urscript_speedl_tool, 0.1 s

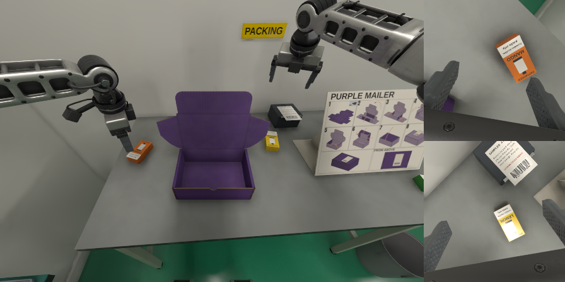R 272 230 529, 17 91 36, 90 0 -44, 110. L -273 337 352, -13 99 8, -47 -13 87, 82. Base. Head 0 45. Camera 503, 0 71 71, 100 0 0

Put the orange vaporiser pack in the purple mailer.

speedl(in_tool([0.000, 0.000, 0.000, 0.00, 0.00, 0.00]), a=5) # right
rq_move(0) # right
speedl(in_tool([-0.025, 0.077, -0.007, 0.13, -0.04, -0.70]), a=5) # left
rq_move(61) # left
set_base([0.000, 0.000, 0.00])
set_head([0.00, 0.00])
